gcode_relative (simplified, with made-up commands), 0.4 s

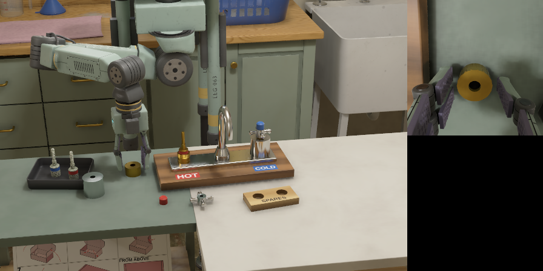R 565 -136 36, 0 -1 -100, 16 -99 1, 52. Camera 2087 -123 838, -89 10 -44, 12 99 -2

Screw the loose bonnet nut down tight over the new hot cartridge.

G91 G1 X0.2 Y-0.3 Z-10.3
